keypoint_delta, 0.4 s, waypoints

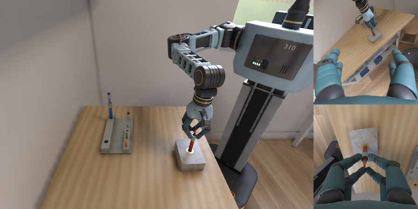R 166 419 458, 0 100 3, -100 0 0, 12, tips 19 -16 131, 19 13 131, -19 6 131, -19 -7 131. L 475 231 311, -81 57 16, 46 43 78, 112, tips 19 66 131, 19 -66 131, -19 -66 131, -19 66 131. Base. Camera 551, 4 56 83, 100 -8 0

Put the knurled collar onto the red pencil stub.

R500508500489500499512500501t500505499i500491497m500493497r500506497 L500500500500500499500500500 B500500500
